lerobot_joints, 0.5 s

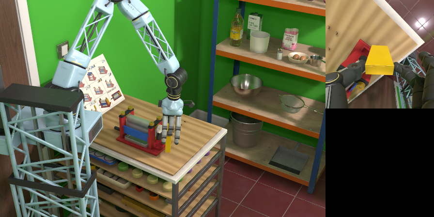R joints 18 37 -43 128 52 41 61, 369 -371 180, 6 13 -99, -95 -31 -10, 56, tips 0 -41 175, 30 95 176, 0 38 177, -30 95 176. Torso joints 685. Base. Camera -1364 -823 1347, 83 23 -51, 27 -96 0
{"j1.pos": 18.1, "j2.pos": 36.8, "j3.pos": -42.9, "j4.pos": 128.0, "j5.pos": 52.0, "j6.pos": 40.7, "j7.pos": 60.5, "grip.pos": 37, "thumb_x.pos": 0.0, "thumb_y.pos": -41.1, "thumb_z.pos": 175.3, "index_x.pos": 30.3, "index_y.pos": 94.8, "index_z.pos": 176.0, "middle_x.pos": 0.0, "middle_y.pos": 37.8, "middle_z.pos": 177.3, "ring_x.pos": -30.3, "ring_y.pos": 95.0, "ring_z.pos": 176.3, "t1.pos": 685.0, "forward.pos": 0.0, "left.pos": 0.0, "turn_left.pos": 0.0}

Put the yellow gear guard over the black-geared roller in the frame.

{"j1.pos": 12.7, "j2.pos": 39.8, "j3.pos": -47.5, "j4.pos": 127.8, "j5.pos": 59.7, "j6.pos": 47.7, "j7.pos": 91.3, "grip.pos": 27, "thumb_x.pos": 0.0, "thumb_y.pos": -20.8, "thumb_z.pos": 170.4, "index_x.pos": 30.3, "index_y.pos": 94.7, "index_z.pos": 176.1, "middle_x.pos": 0.0, "middle_y.pos": 8.6, "middle_z.pos": 169.3, "ring_x.pos": -30.3, "ring_y.pos": 95.7, "ring_z.pos": 175.8, "t1.pos": 685.1, "forward.pos": 0.0, "left.pos": 0.0, "turn_left.pos": 0.0}
